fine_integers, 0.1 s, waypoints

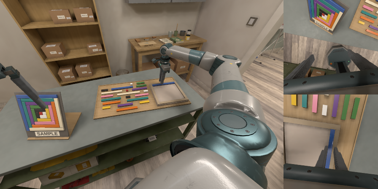R 553 -625 918, 1 0 -100, 88 -48 1, 23. L 494 123 1183, 0 0 -100, 0 -100 0, 128. Base. Head -40 44. Camera 118 -55 1441, 55 -46 -70, -64 -77 0
55253,-62490,91822,26967,16063,91,2268,49395,12274,118333,-31400,-15,33,12800,0,0,0,-6919,7648

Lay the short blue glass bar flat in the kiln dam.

60334,-55082,92897,26937,16027,11,2268,49398,12319,118331,-31415,-24,22,12800,47,21,7,-6887,7648
